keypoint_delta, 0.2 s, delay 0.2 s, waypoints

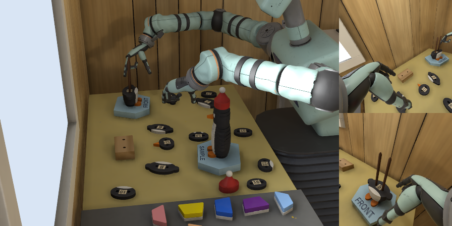R -139 687 1698, 11 88 -47, -97 0 -22, 56, tips 13 -8 104, 13 86 105, 5 36 62. L 12 583 1229, 3 86 50, 100 0 -5, 47, tips 13 1 105, 13 -80 106, 5 -37 62. Base. Camera 805, -1 45 89, 100 2 0

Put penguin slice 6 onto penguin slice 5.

R571515458480529593476531615t500501500i500500500m500500500 L500500499495501500504501500t500499500i500501500m500500500 B500499500
